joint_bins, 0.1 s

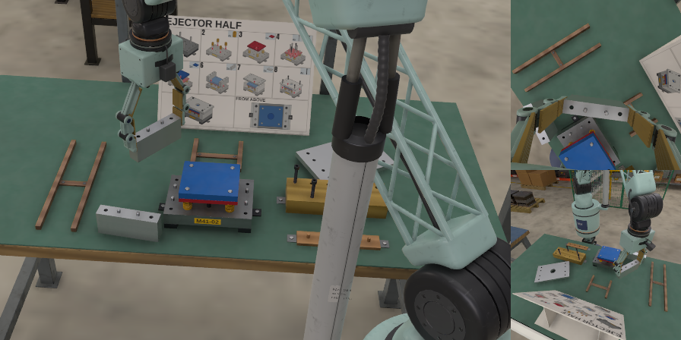R joints -42 43 92 0 44 -9, 663 560 141, 1 1 -100, 77 -63 1, 140. Torso joints 163. Base. Camera -619 326 1069, 78 -1 -63, 3 -100 5

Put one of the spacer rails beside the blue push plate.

127 124 136 128 122 114 185 128 128 128 128
